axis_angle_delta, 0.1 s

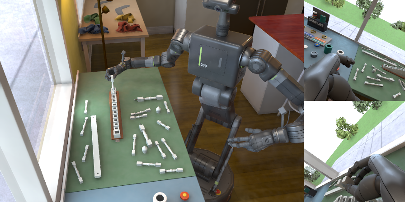R 204 -609 961, 73 68 -7, 68 -74 0, 7, tips 21 34 124, 30 57 125, 4 54 124, -11 43 56, -22 42 51. L 365 299 1076, -22 -84 -50, -97 25 0, 96, tips 15 12 123, 23 -106 124, 6 -106 125, -10 -40 66, -22 -39 60. Base. Camera 1276 499 1893, -65 -48 -59, -59 81 0

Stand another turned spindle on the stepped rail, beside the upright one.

right position: 0.0 0.0 -1.0; rotation: -0.05 0.99 -0.10 0.6; gripper: 0.0; thumb: -0.3 3.8 -2.0; index: -1.0 -2.0 -0.9; middle: 0.1 -1.3 -0.7; ring: 0.0 0.0 0.0; little: 0.1 -0.1 0.1
left position: 0.0 -0.1 0.0; rotation: 0.94 0.35 -0.01 0.1; thumb: 0.0 0.0 0.0; index: 0.0 0.0 0.0; ring: 0.0 0.0 0.0; little: 0.1 0.1 0.0
